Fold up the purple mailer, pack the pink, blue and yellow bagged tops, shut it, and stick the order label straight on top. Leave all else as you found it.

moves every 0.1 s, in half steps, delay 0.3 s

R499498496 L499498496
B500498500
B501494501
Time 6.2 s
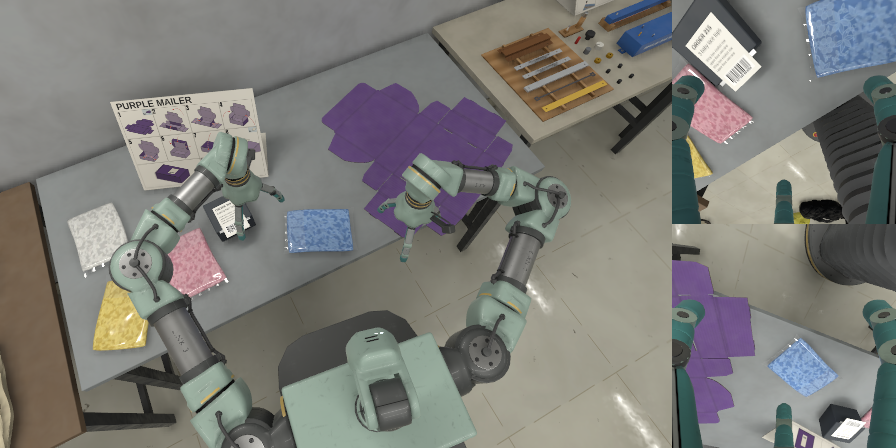C564 R545727359500600500406500466142t500418647i571541647m429541647e612689356 L444730375500600500594500534142t500582647i571459647m429459647e411673312

B501487502
R503498500 B502480502
B502474503
L508496501 B503468504
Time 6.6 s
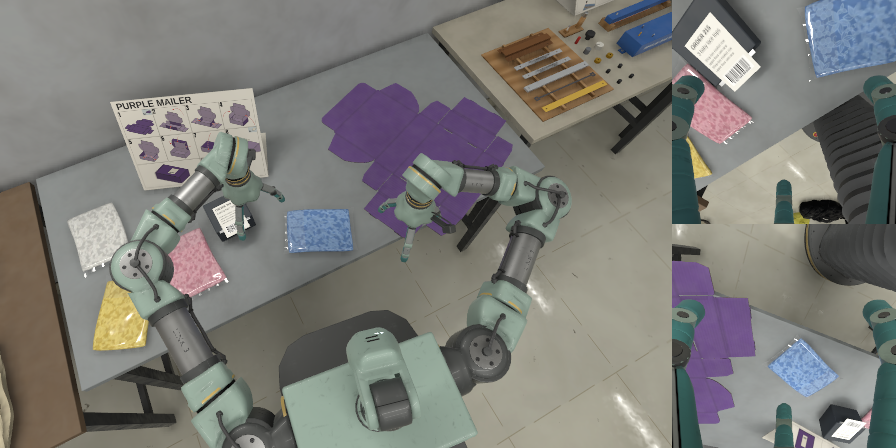C564 R546726359500600500406500466142t500418647i571541647m429541647e614689357 L445730375500600500594500534142t500582647i571459647m429459647e413673313

B504462505
B505457505
B505452506
B505447507
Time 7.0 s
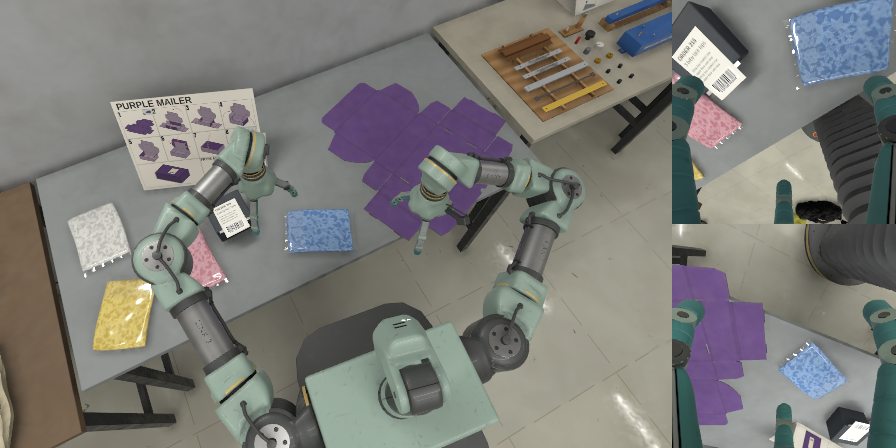C564 R557726366500600500406500465142t500418647i571541647m429541647e624689364 L456730380500600500594500535142t500582647i571459647m429459647e425673317

B506443507
B506440507
B506437508
B507434508
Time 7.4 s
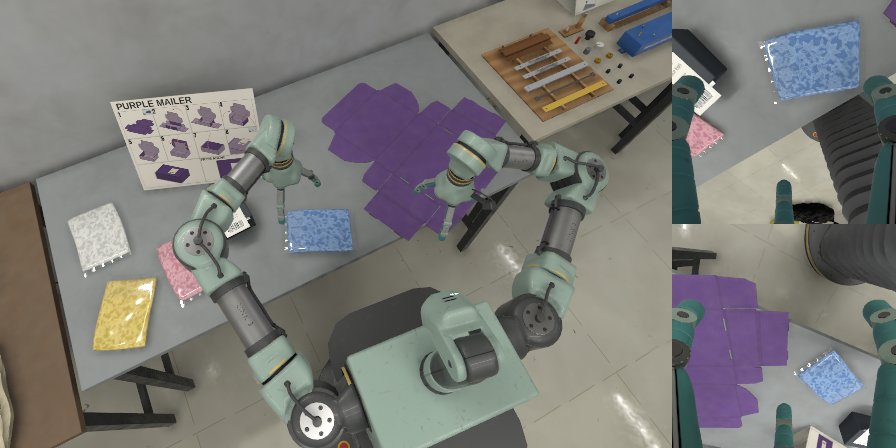C564 R574726376500600500407500463142t500418647i571541647m429541647e641689375 L473730389500600500593500537142t500582647i571459647m429459647e443673325

B507433508
B507432508
B507431509
B507431509
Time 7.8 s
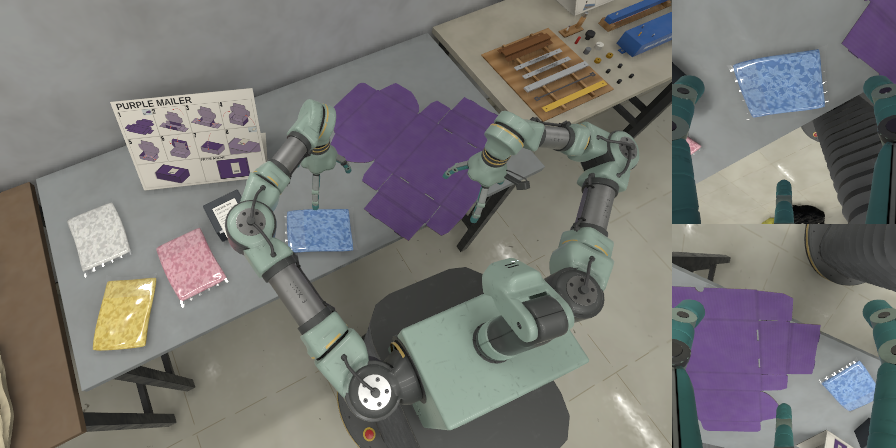C564 R596726389500600500408500461142t500418647i571541647m429541647e663689390 L495730400500600500592500539142t500582647i571459647m429459647e466673335

B507432509
B507434508
B507436508
B506439507
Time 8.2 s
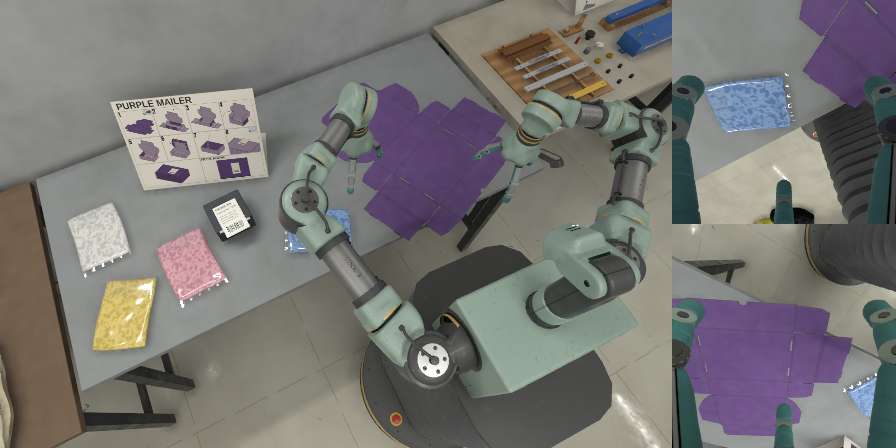C564 R619727404500600500409500458142t500418647i571541647m429541647e686689406 L518730412500600500591500541142t500582647i571459647m429459647e490673346

B506442507
B505446507
B505450507
B504455506
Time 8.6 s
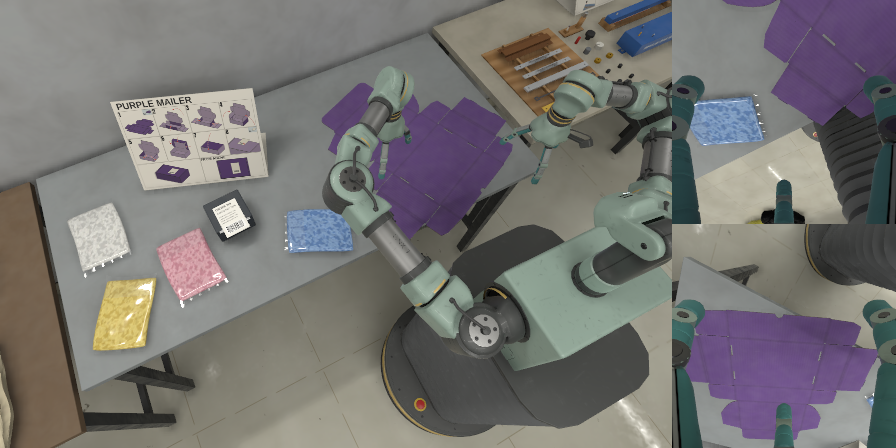C564 R639727418500600500410500456142t500418647i571541647m429541647e705689422 L538730423500600500590500543142t500582647i571459647m429459647e511673357

B504460505
B503466504
B503472503
B502478502
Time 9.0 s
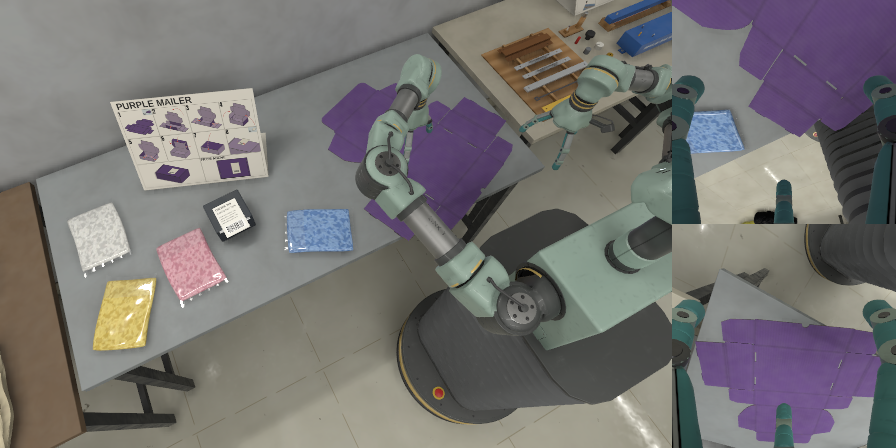C564 R654727428500600500411500455142t500418647i571541647m429541647e720689433 L552730432500600500589500545142t500582647i571459647m429459647e527673365

B502484502
B501491502
hold
hold
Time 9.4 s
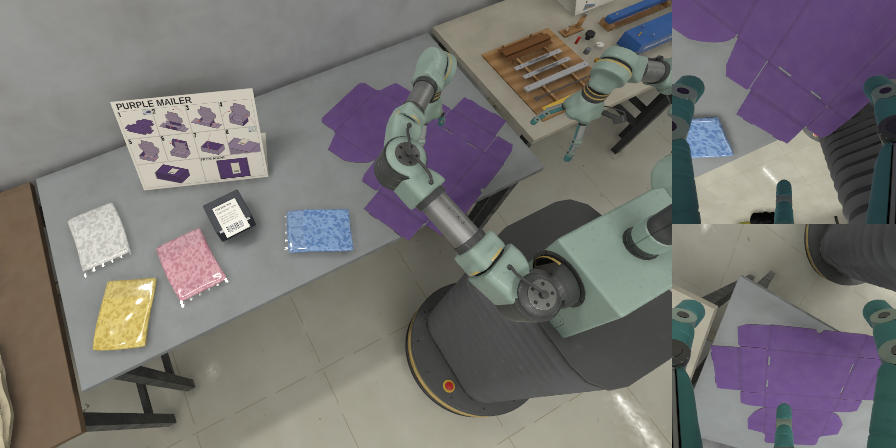C564 R661727434500600500411500454142t500418647i571541647m429541647e727689439 L560730437500600500589500546142t500582647i571459647m429459647e535673370

hold
hold
hold
hold
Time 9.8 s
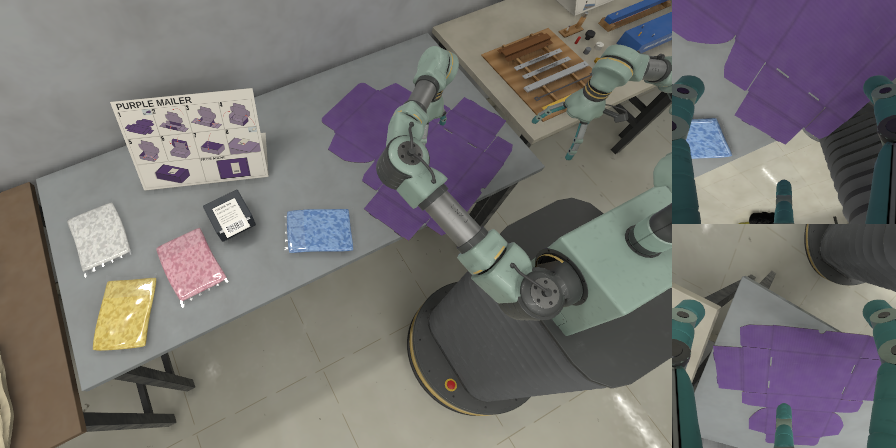C564 R661726434500600500411500454142t500418647i571541647m429541647e728689440 L559730436500600500589500546142t500582647i571459647m429459647e535673370

R500504497 L500504497
R498514497e496518501 L499516496e502520503
R496530495e496536501 L496532495e502538503
R498548497e497552502 L496548495e504554505
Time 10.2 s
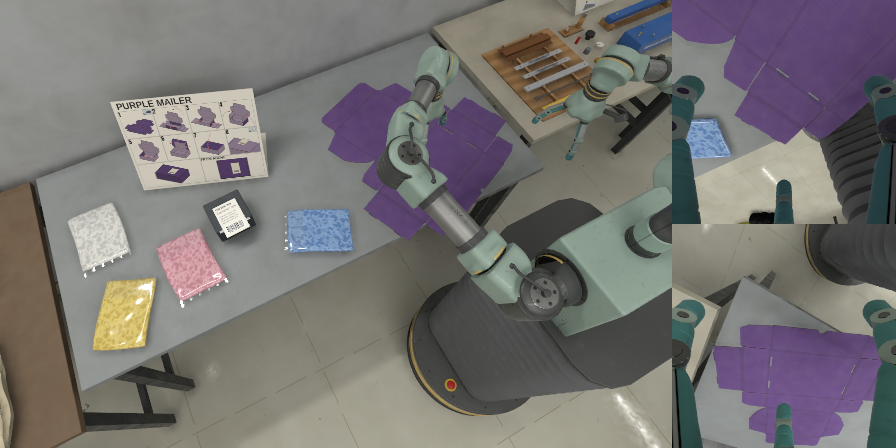C564 R662727434500600500411500454142t500418647i571541647m429541647e728689440 L560730437500600500589500546142t500582647i571459647m429459647e535673370

R500560497e498560501 L498560497e504562505
R500558497e498558501 L500558497e504560505
R500556497e498556501 L502556496e504558505
R499550496e497554502 L500550497e504556505
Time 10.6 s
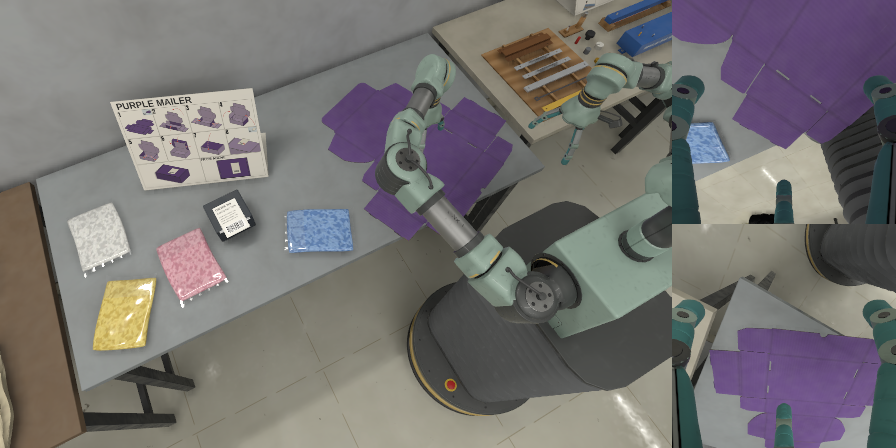C564 R661735434500600500411500454142t500418647i571541647m429541647e728697440 L559738437500600500589500546142t500582647i571459647m429459647e535681370

R499544496e497550502 L499544496e504552505
R499542496e497548502 L500544497e504550505
R499540498e497544502 L500540497e504546505
R499538498e498542501 L500538497e504542505
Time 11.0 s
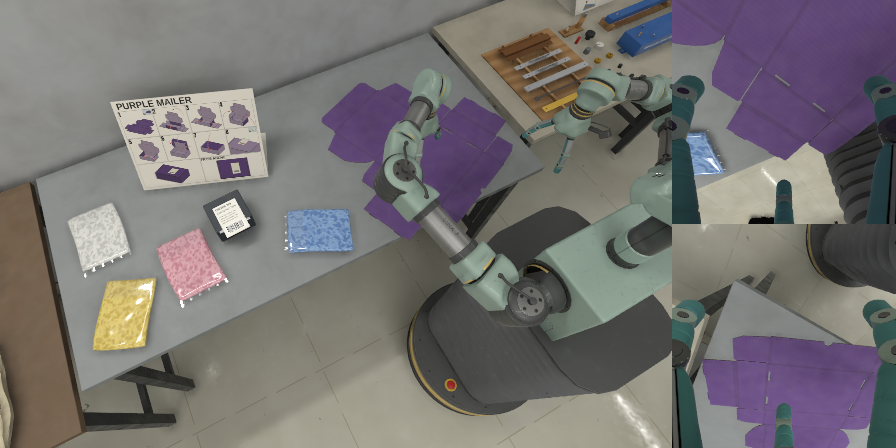C564 R662745434500600500411500454142t500418647i571541647m429541647e728707440 L560748437500600500589500546142t500582647i571459647m429459647e535691370

R499534498e498538501 L500534497e505540504
R500534497e496540501 L499534496e505542504
R500528497e496536501 L499528496e505540504
hold
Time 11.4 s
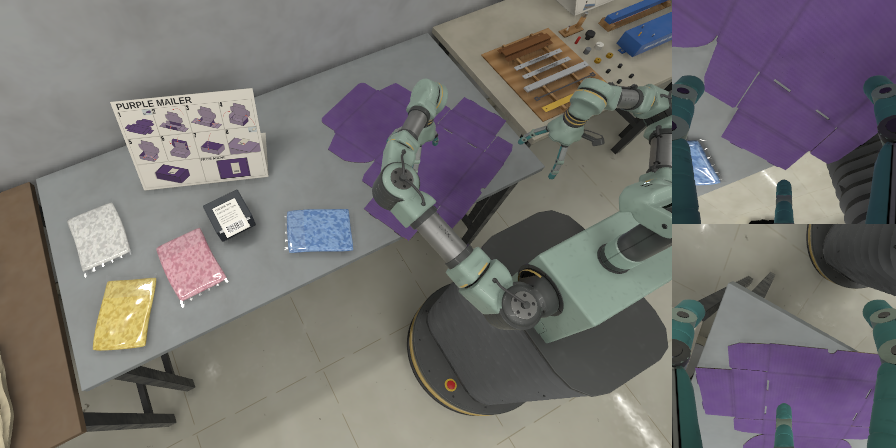C564 R661753434500600500411500454142t500418647i571541647m429541647e728714440 L560756437500600500589500546142t500582647i571459647m429459647e535699370

L499502498
hold
L500500497
hold
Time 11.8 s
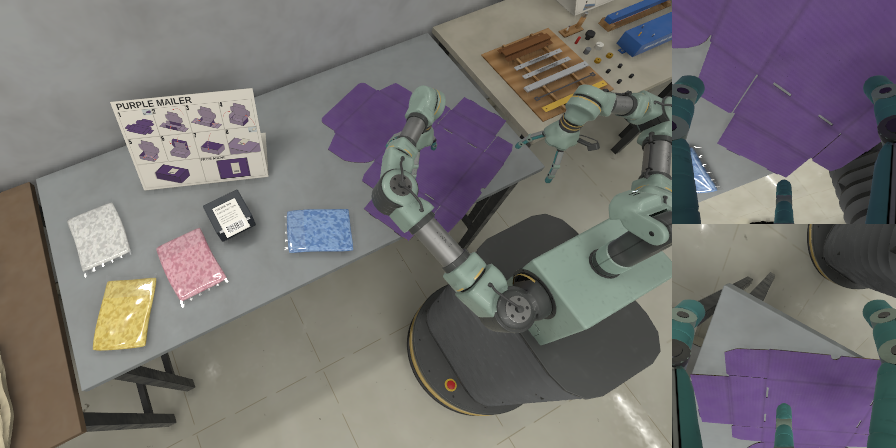C564 R662756434500600500411500454142t500418647i571541647m429541647e728719440 L560760436500600500589500546142t500582647i571459647m429459647e535703370

hold
R473502543503520510500t500503500i497498500m503499500 L485500494506472488500t500497500i497502500m503502500
R445504590507542522500t500512500i490494500m510494500 L470500490512442476500t500488500i490506500m510506500
R423506624510556530500i490494500m510494500 L455502487516420468500t500488500i490506500m510506500
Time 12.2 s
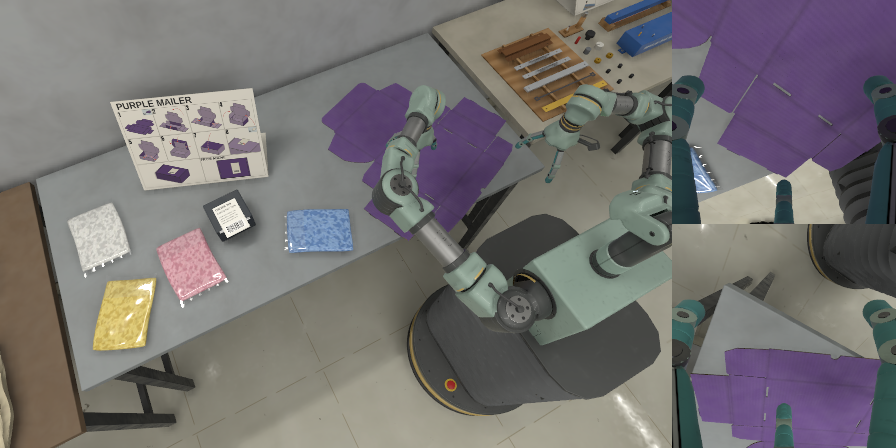C564 R662756434500600500411500454142t500418647i571541647m429541647e728719440 L560760437500600500589500546142t500582647i571459647m429459647e535704370

R420504629511560532500t500510499i491495499m509495499 L453502488517418467500t500490500i490505500m510505500
R421504630510560533500t500507499i497498499m503498499 L455502487517418467500t500493500i497502500m503502500
R424504631510560533500t500505500i496498500m503498500 L459500486517418467500i496502500m504502500
R422506629510560533500t500497501i495497501m505497501 L461500485517416467500t500504501i496503501m504503501
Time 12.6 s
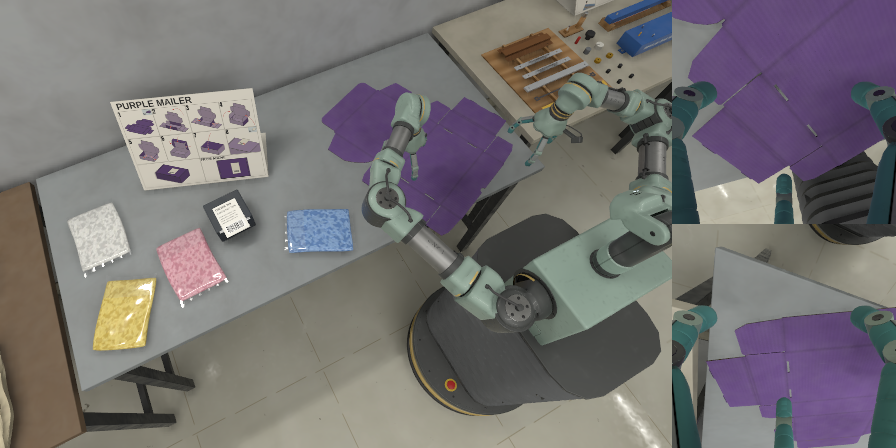C564 R650758453486599506403487481122t500431647i560534647m440535647e724724442 L554760436514598511562482577123t500569647i560465647m440465647e526711361

R422506629513560533500t500506502i482490501m518490501 L459500486516416468500t500495502i483510501m517510501
R421506630513562533500t500501500i499500500m501500500 L459502486516418465500t500498499i499501499m501501499
R421506630513562533500t500511500i489494500m511494500 L460502487516418465500t500490500i490506500m510506500
R420506629511560532500t500498499i508505499m492504499 L460502487516418465500t500501498i507496499m493496499
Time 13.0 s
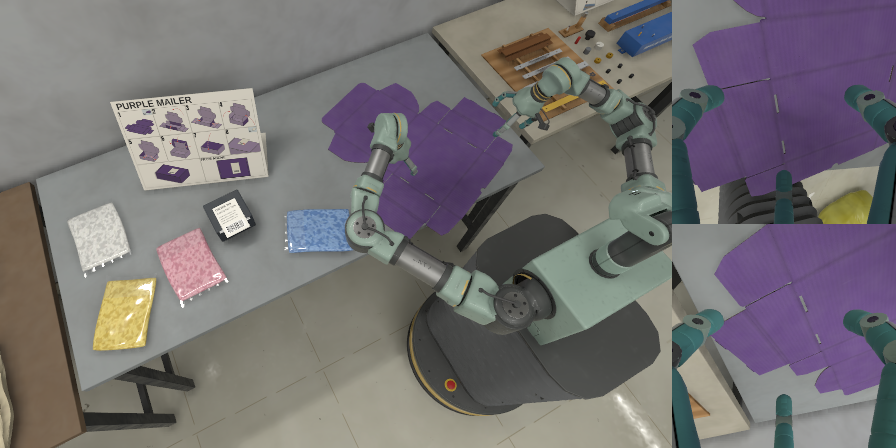C564 R635759477471594519407468516109t500433647i552530647m448530647e714731444 L547760434523592532511465593111t500568648i553469648m447470648e516721348

R420506629511560532500 L463500488517416467500
R420504629513560533500t500495499 L463502488516418468500t500504499
R421508628513560533500 L466508488516420468500
R427522616510554530500 L467528493514432472500
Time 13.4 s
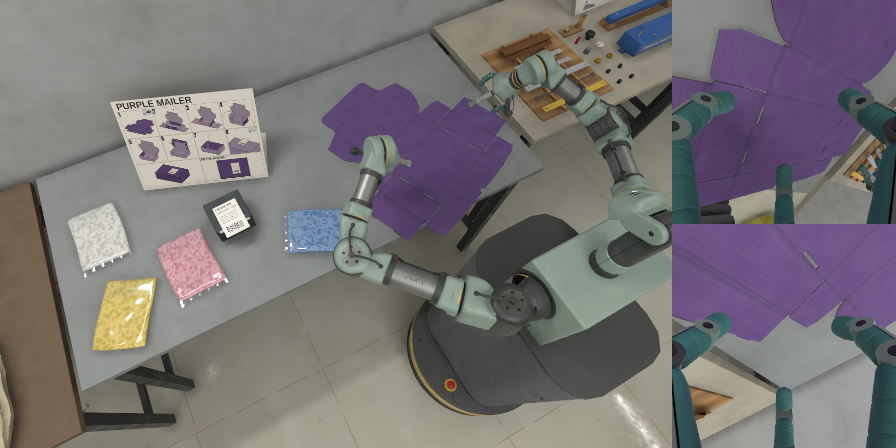C564 R621760501464586537426450545107t500437647i552530647m448530647e697737446 L539761433520583552457460581107t500563647i552470647m448470647e511731336

R437540598509546526500i501500500 L472552496510446477500m499499500
R455564567506530515500 L478570501506466485500
R473578538 L488574504
R491572514 L497562502
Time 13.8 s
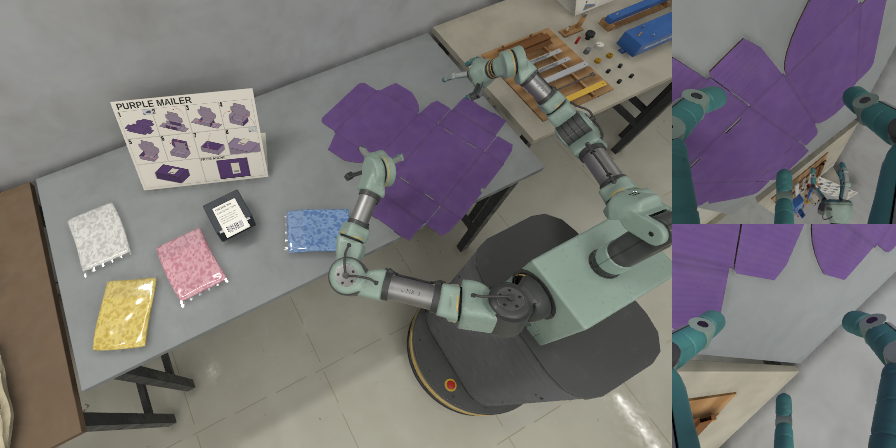C564 R607763523465577553455436562113t500435646i555532647m444532647e676739444 L532765432508575565421465550112t500565646i555468647m445468647e509739328

R498556504 L503544500
R503542500501500502500 L504532499
R502532499 L503528500
R503522498 L502520499
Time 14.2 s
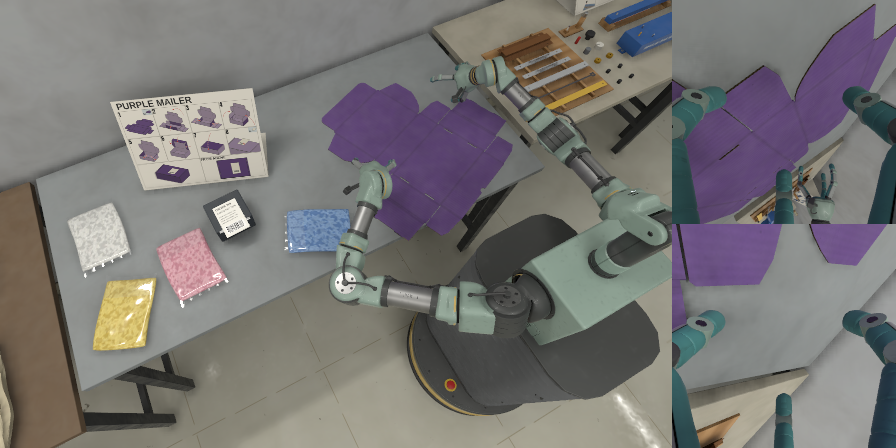C564 R603777529466575557461434564113t500435646i556532647m444532647e668744441 L530777433505574567416467543113t500565646i555468647m444468647e510746326

Li503498500
hold
Rt500495500 Li507495500
Rt500494500 Li509495499
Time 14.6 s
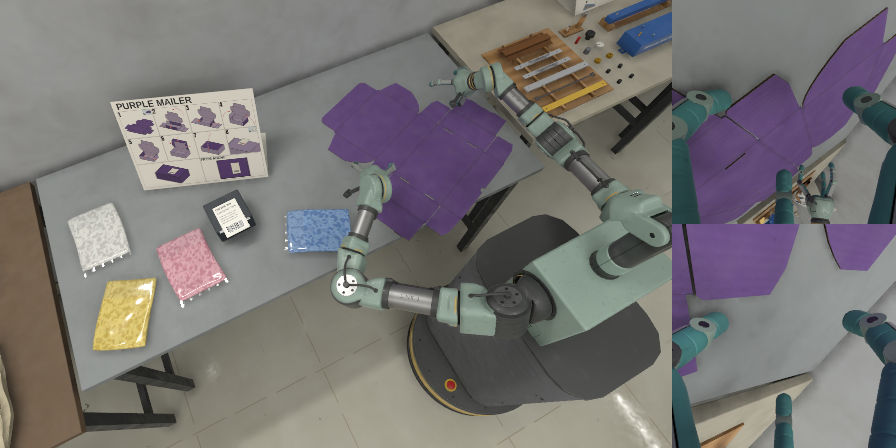C564 R603780528466575557461434564110t500439646i556532647m444532647e667745441 L530780432505574567416467543109t500565646i551471647m444468647e511748326

R502508499t500493500 Li510494499
R503506490501490502500t500492500 L504502499i511494499
R507502482502480503500t500491500 L506500495500502500500i512493499
R516502468501474502500 L508500491500506500500i513493499
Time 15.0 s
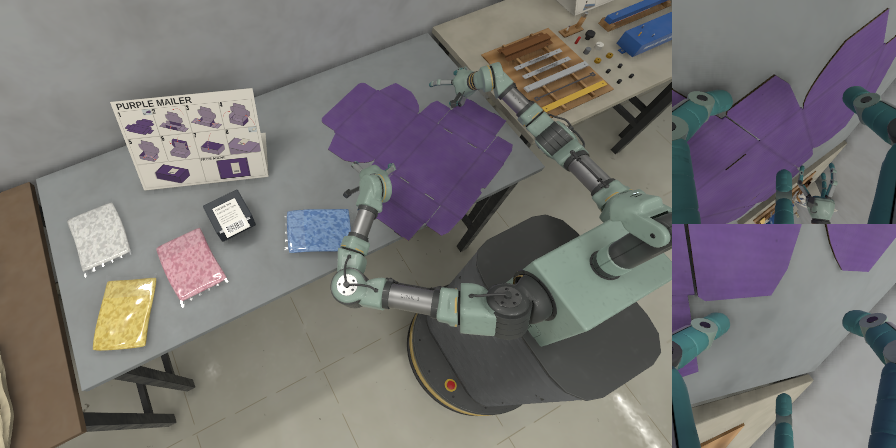C564 R603780528466575556461434564110t500439647i556532647m444532647e667745441 L530780432505574567416467544109t500565646i551471647m444468647e511748326

R529502453501474502500t500489499 L509500488502510499500i513492498
R546502432500468500500t500489499 L510502483502516499500i513492498
R557504416500462500500t500488499 L510504483500520500500i513491498
R561506408500458500500t500488498 L510504483500522500500i514491497
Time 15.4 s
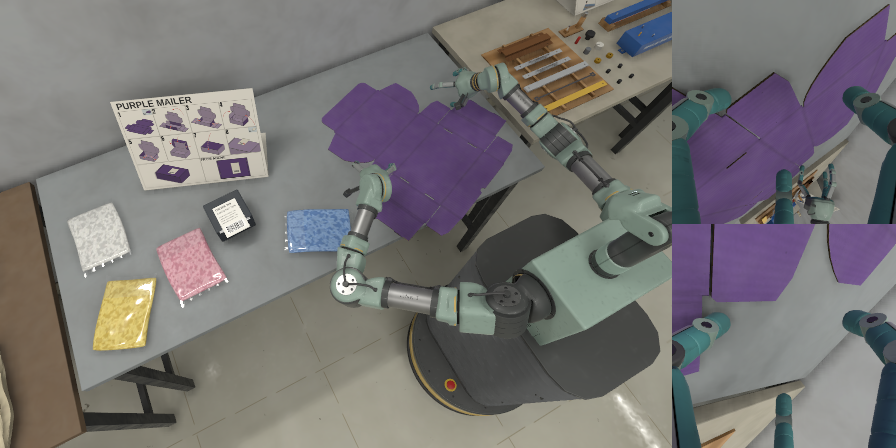C564 R605779524458574552453433558111t500439647i556532647m444532647e676749442 L531780432507574566418467546111t500565646i553470647m444468647e510747325

R560506407498458501500 L508504487500522500500i514490497
R557508406497456500500 L506504488500522500500
R556508405497456500500t500489498 L507506490499522498500i514490496
R556508402499456498500t500489498 L510506490499522498500i515490496
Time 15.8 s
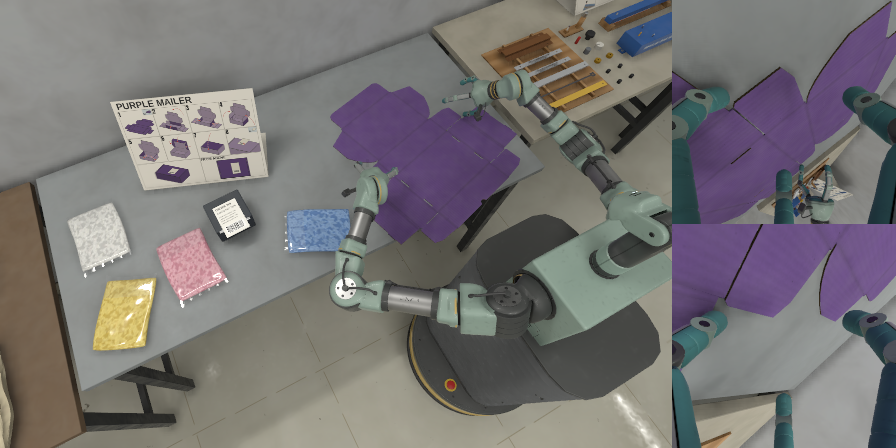C564 R614779509447574542441433545112t500437647i556532647m444532647e696757441 L533779429515574566424466556111t500565646i554470647m444468647e510747322

R557508399497456500500 L512506489499522498500i515490496
R555508398498456501500 L513504490500522500500i515489496
R552508400498458501500 L514504489500522500500
R543508415497466500500t500488498 L514506492500518500500i515488496
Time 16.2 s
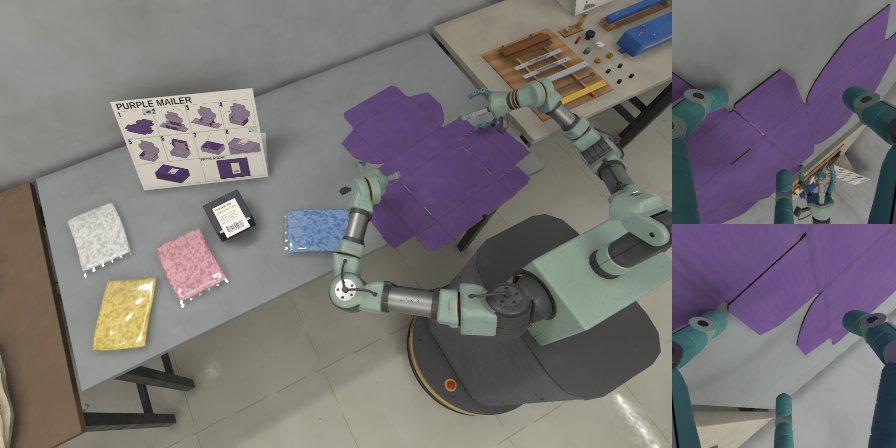C564 R624779492439574526431433528112t500436647i556532647m444532647e713760437 L534779428524574563433466566112t500565646i555470647m444468647e510746322

R532508436497474500500t500488497 L512506493499512498500
R518508461
Li513488496
Rt500488498 L505508496499502498500
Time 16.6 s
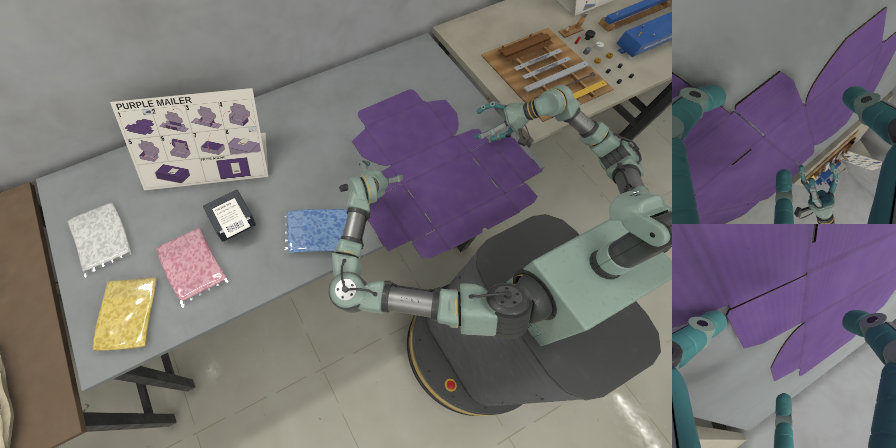C564 R631779477434574513427433512113t500436647i556532647m444532647e725760433 L536779427530574560441465573113t500565646i557469646m444468647e510746322

Li512488497
hold
R501500494497498500500t500498500i497498500m504498500 Lt500496500i502495499m503502499
R497470492501494502500t500510501i490494500m510494500 L500500497t500488500i490503500m510506500
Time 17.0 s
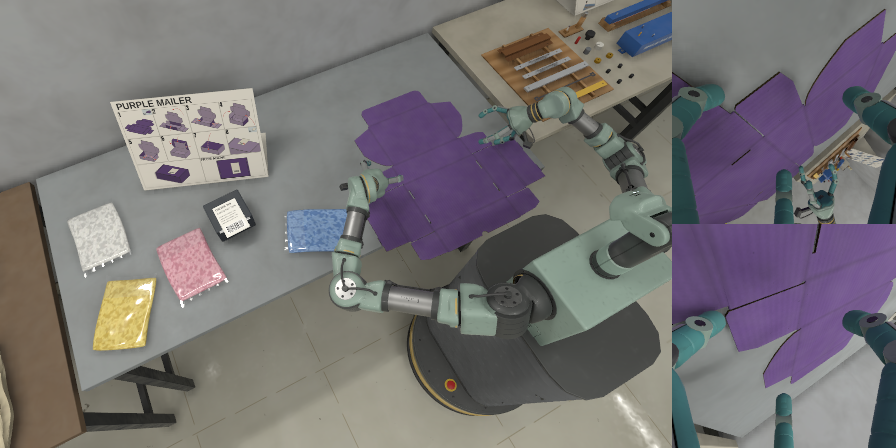C564 R632779475434574511426433510113t500436646i556532647m444532647e726760433 L536779427531574559442465574114t500565646i557468646m444468647e510746323

R490440487507484502500t500511501i490494500m510494500 L497490500i489505500m510506500
R484440462524462505500t500511500i490494500m510494500 L495476504t500492500i488506500m511506500
R478466431538440507500t500506500i490494500m510495500 L494468505t500496500i489507500m510506500
R475494408546424508500t500504500i496498500m504498500 L489468506504502495500t500497500i495503500m504502500
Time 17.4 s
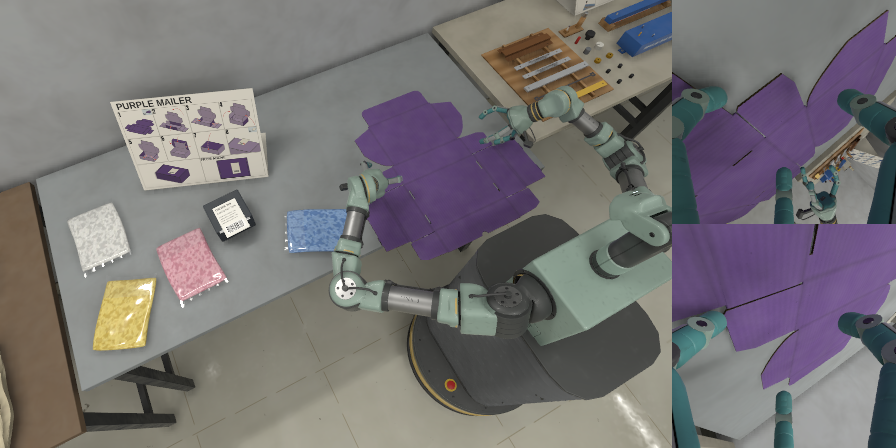C564 R632775474433574509426433507096t500443647i548528647m452527647e726758434 L536779427531575559442466574097t500555647i551470646m452472647e510746323

R472504403550420510500t500505500i496498500m504498500 L485472506506504491500t500495500i495503500m504502500
R472506403550418510500t500507500i497499500 L481480505508508487500t500493500i496502500
R472506403550418510500t500502500i495497500m505497500 L480488503511510484500t500495500i497502500
R472506403550418507500t500510499i484491497m516491497 L480494503512512483500t500498500i497502500m503502500
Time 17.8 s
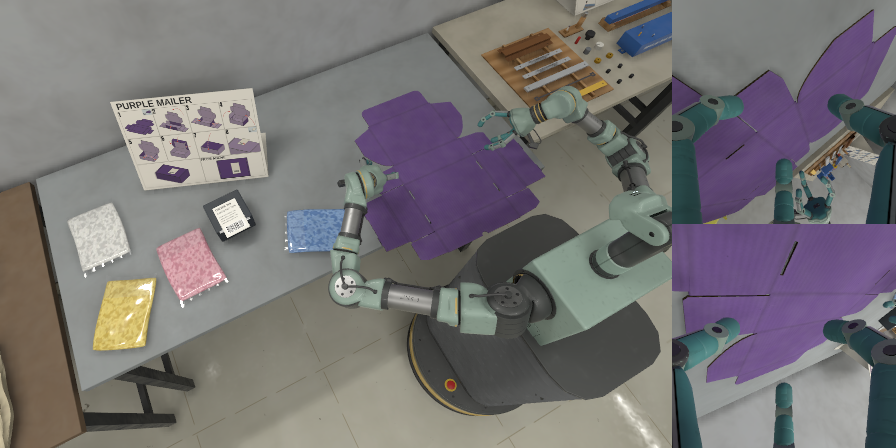C564 R627772460429570499436434460081t500450647i541524647m459523647e728758433 L534774428534573560442467574081t500550647i542476646m459476647e509744324

R472506403550418507500t500504499i496497499m504498499 L481496502514512482500t500492499i488507498m512507498
R472506403549420508500t500501500i503502500m497502500 L481500502514512482500t500496500i496502500m504503500
R472504403549418508500 L483502500513512480500t500501500i502499500m498499500
R472504403549418508500 L481502502513512480500t500504501i506496501
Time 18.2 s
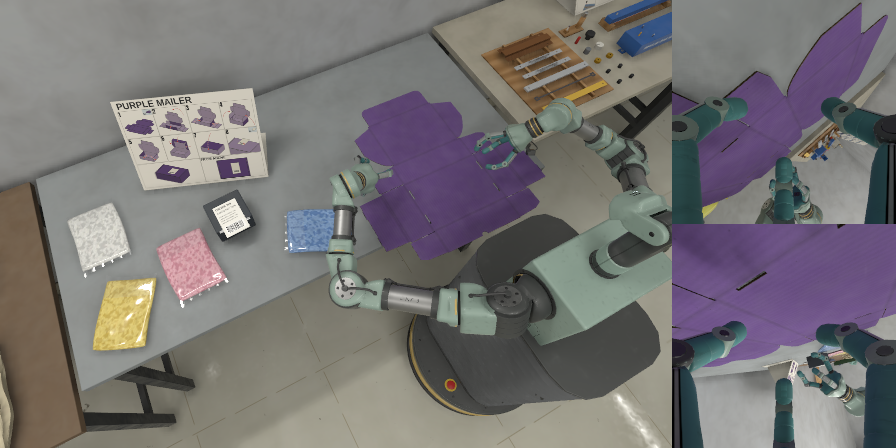C564 R622773443430569484472452417059t500458646i530518645m470518645e726758434 L531773429545565561443468576069t500544646i536479646m464479646e510746323

R470504405550418510500 L484500502513514480500
R469506403550420510500 L484500502514512482500
R471506402550420510500 L484502502514512482500m499499500
R471504402550420507500 L486504501512512483500
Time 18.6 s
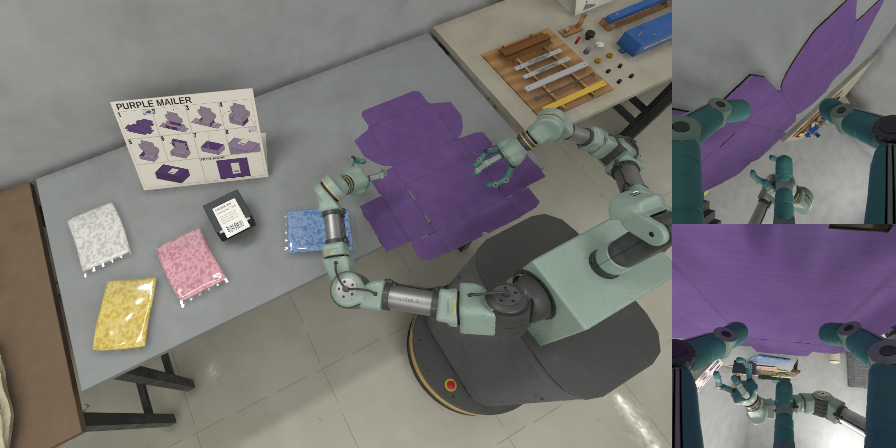C564 R616774425438573472521481404071t500456647i537522646m463522646e719756437 L527773430558553562446468578071t500544647i537478646m463479646e511750325

R472504403550420507500 L488504501511512484500
R473510408548422507500 L496508505508508487500
R476520415543430507500 L502512506506506491500
R485530441529452505500 L509512506
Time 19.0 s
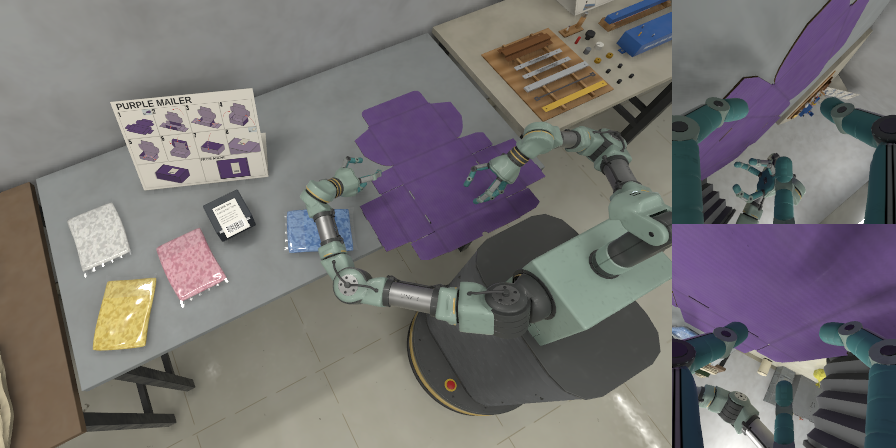C564 R611776407449580467565511425072t500456647i538522646m462522646e705752442 L525774430568541561448468579072t500545647i538478646m462478646e513753329

R494540469515476504500 L512512503
R500544490504492502500 L515510504
R503542498 L519510505
R503528500 L530506513
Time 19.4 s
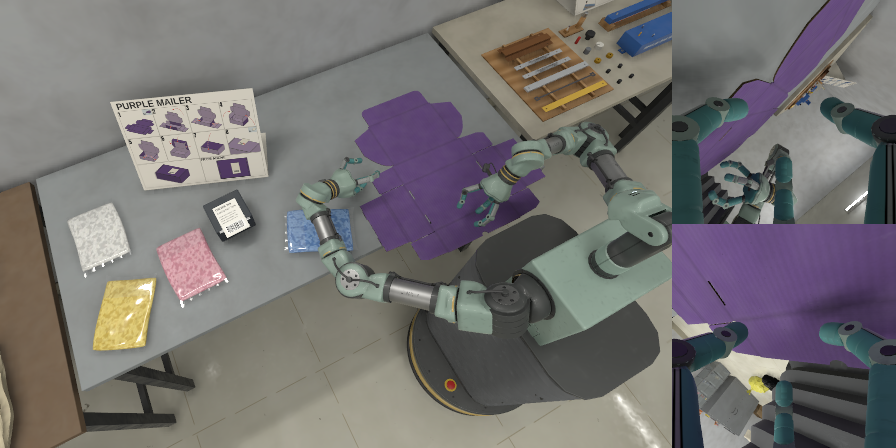C564 R608781396457585469585526455072t500456647i538522646m462522646e694750443 L525776431571537560449468580072t500545647i538478646m462478646e515754332

Ri503501501 L546502521
L558498526
R502494499i504502502 L558496526
R501468502499502498500i505502502 L540496517
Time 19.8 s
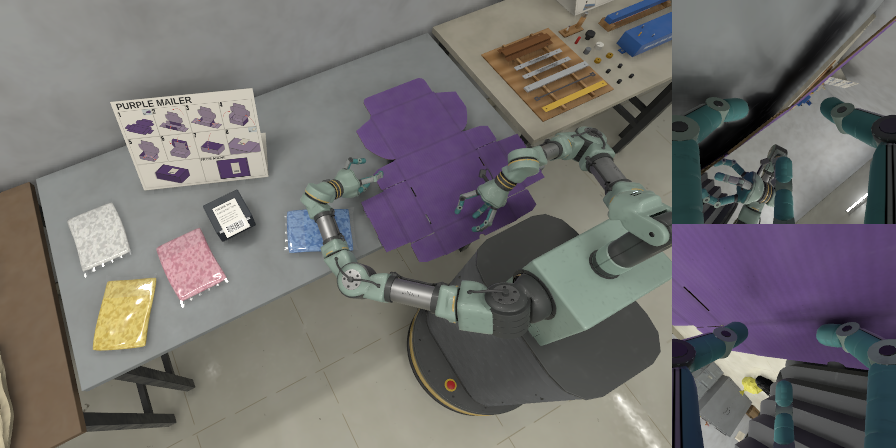C564 R608787396458585469586527456070t500456647i535521645m462522646e695753442 L530778434571537560449468580072t500545647i538478646m462478646e516756333

R500444510501508494500i506503502
R496448548505526481500
R495470586511548464500
R493492616515562451500i499499499 Li499501500
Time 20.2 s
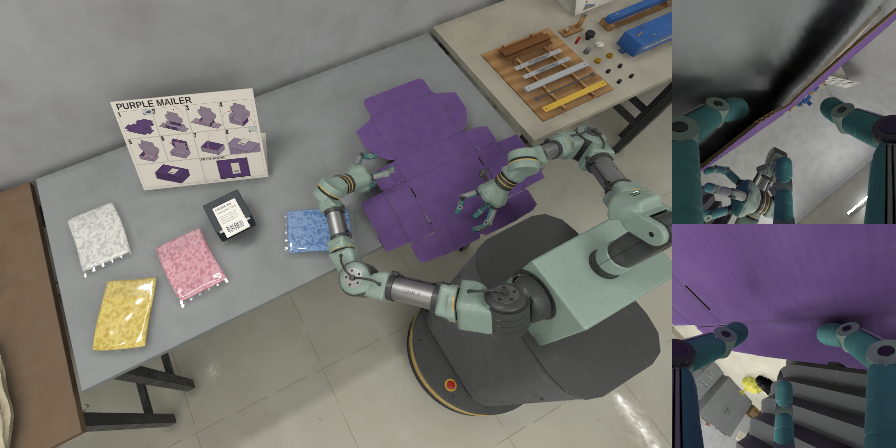C564 R608783396458586469586525455072t500456647i538522647m462522646e693750443 L537778437571537560449468580073t500545647i539477647m462478646e517758335

R493502626516568445500i498499499
R491508627516568445500i498499499
R493512620516566448500
R496526588514548462500
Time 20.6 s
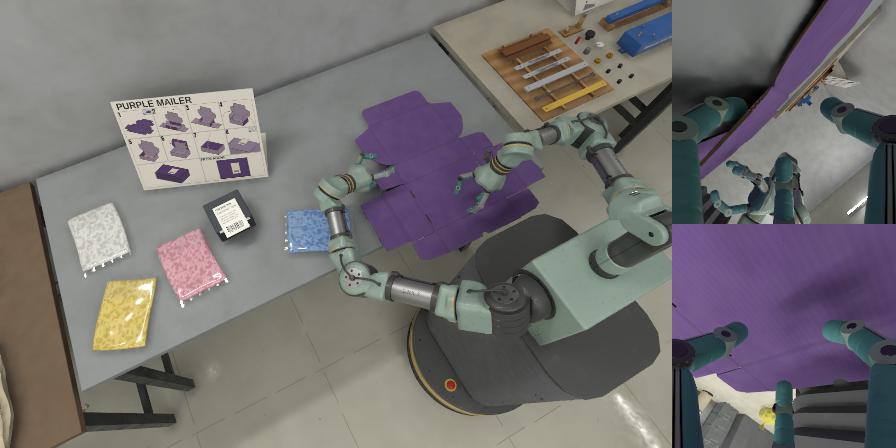C564 R607780415476596488571509430073t500456647i539523647m462522646e686736446 L537778437571537560449468580073t500545647i539477647m462478646e517758334

R499538551509528478500 L507492500
R502550519 L524466505504500502500
R502546506 L544440512508502504500i498501500
R504532499 L570430520505506514500
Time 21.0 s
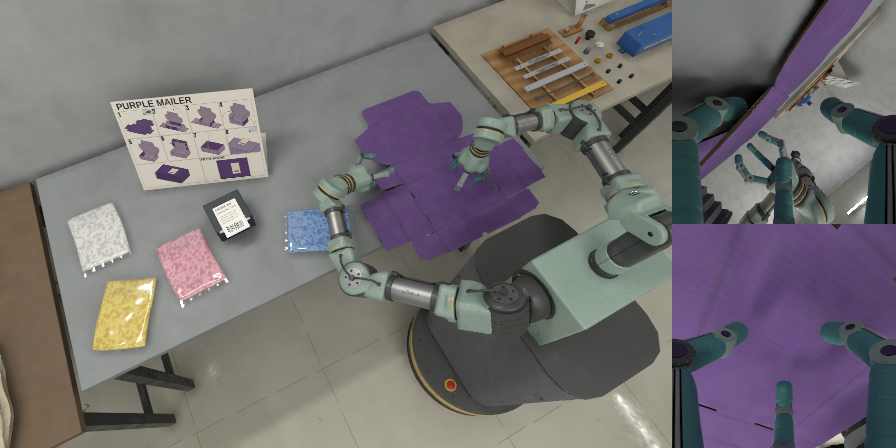C564 R606785433499600499546500411072t500456647i539522646m462522646e676728445 L537778437571537560449469580073t500545647i539478647m462478646e517758334

Rm499500501 L588442526498510524500
L599468535493512530500
R503520500 L602490538490512533500i497500500
Ri499500502 L599516538491512532500
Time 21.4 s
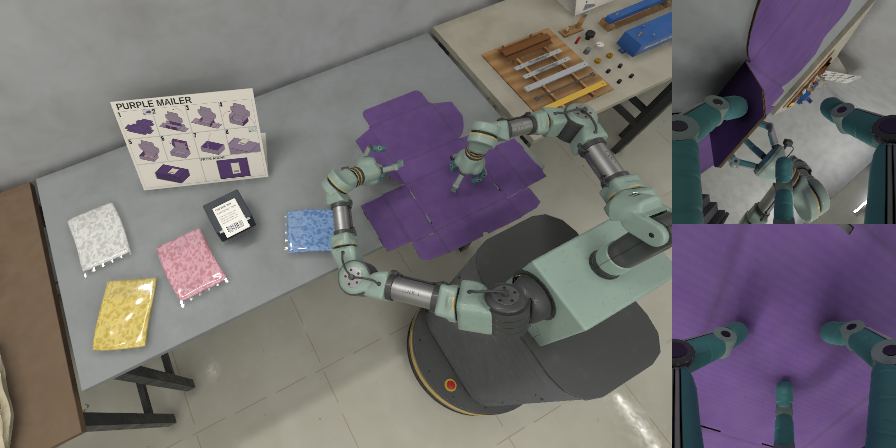C564 R606789433500600500544500410073t500455646i539522645m462522646e676731445 L547768440570541559454463580073t500545647i539479647m462478646e516755337

L592534535489510528500i498499500
R503520498502500499500 L580558532490506523500
L567566529490502517500
Ri499499502m498500502 L543552517
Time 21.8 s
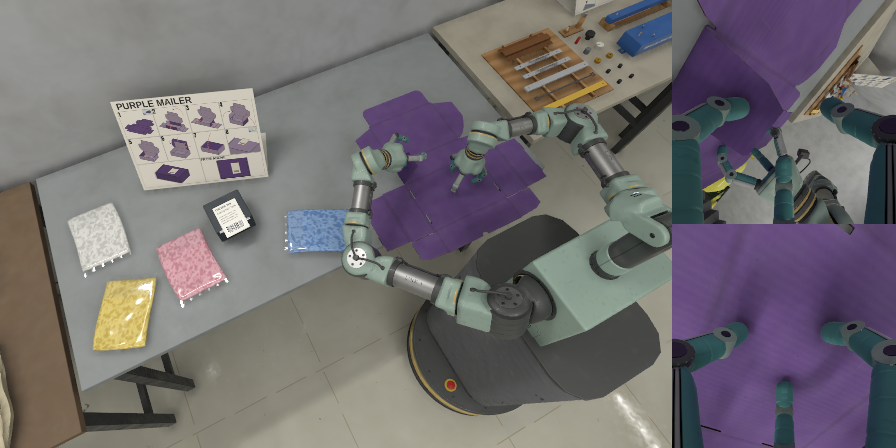C564 R606789433500600500545500410073t500456646i539523646m462522646e675731445 L565770447564557551468460586072t500545647i537479647m462478646e520749348

L520526507i500499500
Rt500500501 Li501499500
hold
Li502498500
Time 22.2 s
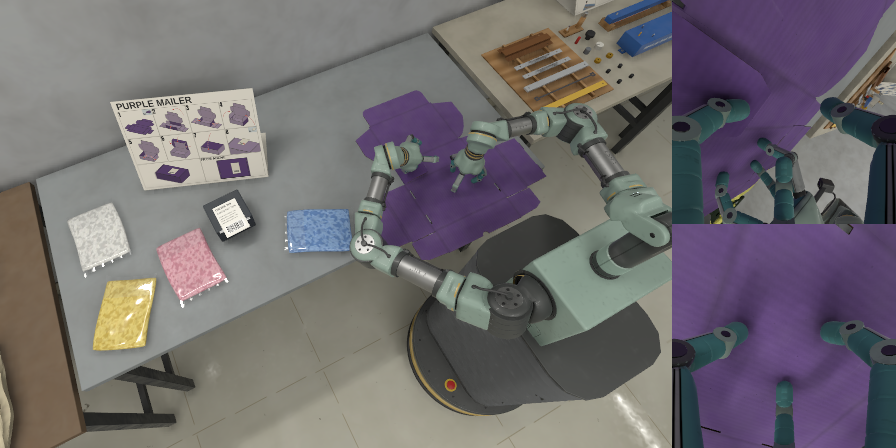C564 R606789433501600500544500410073t500456646i539522646m462522646e675730445 L573779450560564548472461588071t500545647i536479646m462478646e524751354

Li503498500
Rm497500502
Li504497500
hold
R504516499 L496492498i505497501
R504488499500500500500t500500499 L470458487505500494500
R508458504497506502500 L439422473509500486500i505497501
R520438520485522506500m497501501e538492507 L403420458512496473500
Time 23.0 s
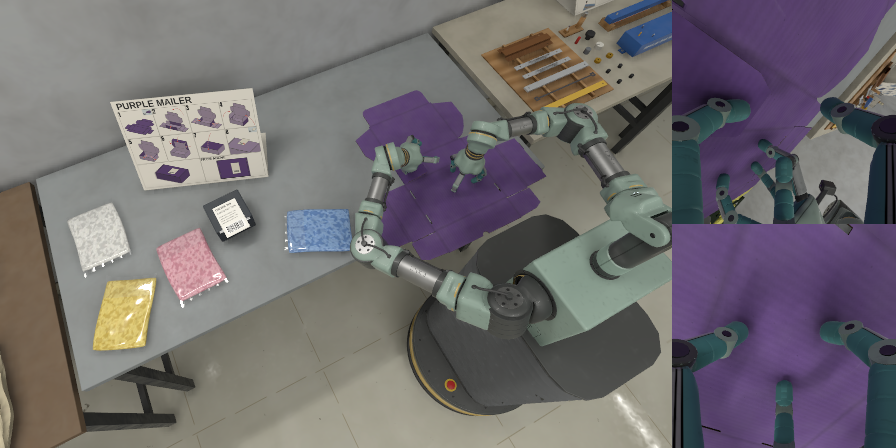C564 R606789433500600500544500410072t500456647i538522647m462522647e675730445 L573779450560564548471461588071t500545647i537479646m462478646e524751354

R535434536471540512500i500500499m501500499e567506509 L388440439513492468500i501500500
R549452551459554516500 L414460412505498481500i498501500
R554464557456560518500m502500498 L459460390498510501500
R556468560456560518500m501500499 L506456372492522519500i498502500
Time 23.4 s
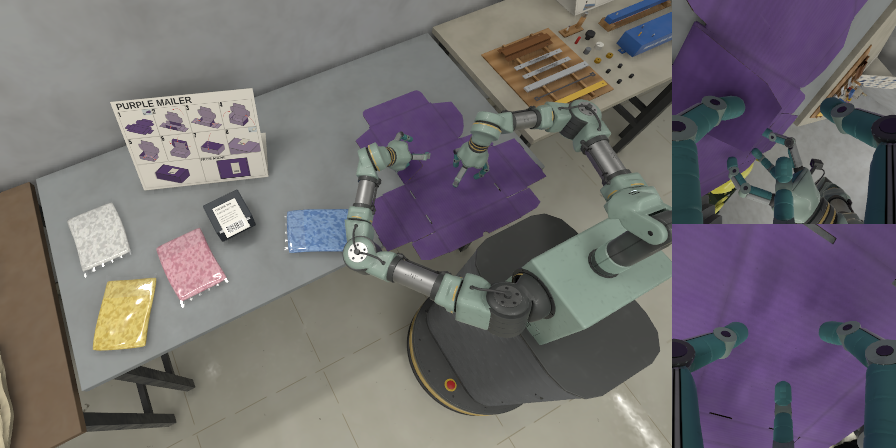C564 R608781437497600491534493406073t500456646i538522648m459522648e681729446 L558767444567552553464460585075t500545647i541476647m462478646e517749343

R558470559456560518500 L535462368489526528500
R556472558453560518500 L572482383486526531500i499501500
R555474556453560518500 L605504410487524530500
R554474557455560517500 L631524441488522524500
